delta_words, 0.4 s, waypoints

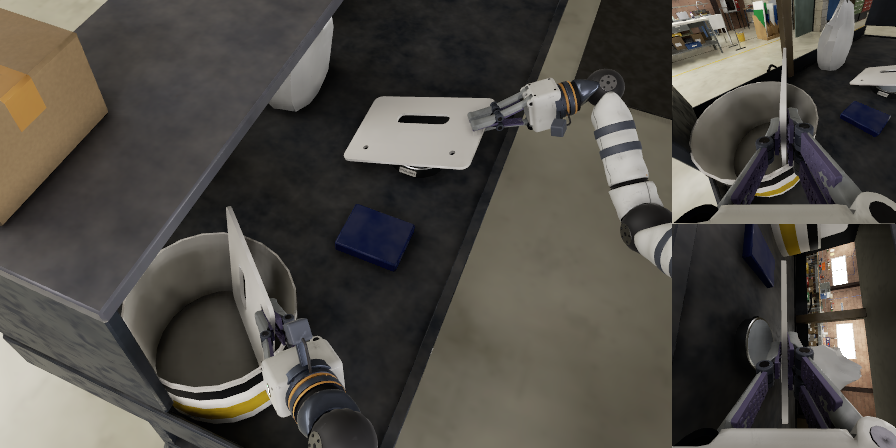R 276 848 826, -95 29 -12, -30 -94 13, 6. L -82 738 360, -41 44 80, 91 10 41, 6. Camera 962, 0 82 57, 100 -1 0

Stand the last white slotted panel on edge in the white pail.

R up 1 tipleft 1 close 6 L down 1 tipright 1 open 24
